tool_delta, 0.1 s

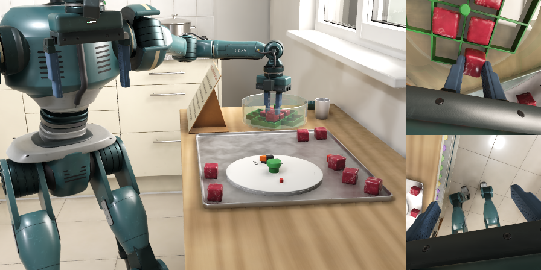R -193 165 790, 0 100 0, -83 0 -56, 110. L 232 432 1570, 0 100 -1, 82 -1 -57, 27. Base. Camera 492, -1 31 95, 100 2 0

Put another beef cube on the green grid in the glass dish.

R500500500 L500500519500500499499 B500500500
